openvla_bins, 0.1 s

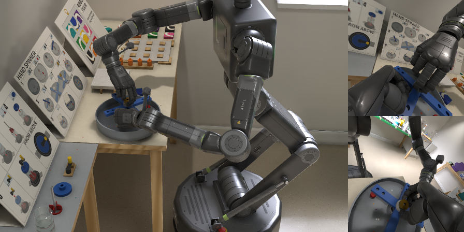R -181 -64 1929, 0 81 58, 63 46 -63, 22, tips 14 29 124, 24 67 125, 6 65 125, -10 40 64, -21 39 58. L -183 -15 1922, -1 -8 100, 100 0 1, 0, tips 21 -44 80, 17 -49 125, 6 -44 74, -10 -41 66, -22 -39 60. Base. Camera 1162, 0 -82 -57

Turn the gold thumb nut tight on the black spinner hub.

129 127 128 128 156 148 16 128 128 128 128 126 128 127 126 128 128 128 127 128 128 127 128 128 128 128 128 128 0 128 128 128 128 128 128 128 128 128 128 128 128 128 128 128 128 128 128
